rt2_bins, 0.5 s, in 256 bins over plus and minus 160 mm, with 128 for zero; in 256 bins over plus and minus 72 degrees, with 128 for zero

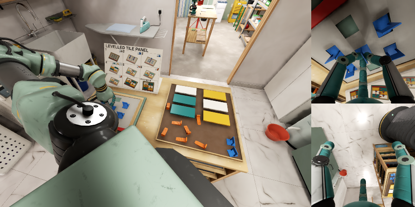R 344 -476 268, 0 0 -100, 0 100 0, 142, tips 0 -82 147, 71 41 147, -71 41 147. L 168 604 59, 4 5 -100, -60 80 1, 1, tips 0 10 147, 7 -4 146, -7 -4 146. Base. Head 50 50. Camera 72 59 641, 42 49 -76, 76 -65 0

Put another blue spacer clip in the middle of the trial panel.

0 128 128 128 128 128 128 0 128 128 128 128 128 128 128 128 128 132 127 126 129 133 128 245 127 139 132 134 121 132 121 120 132 128 128 128 128 128
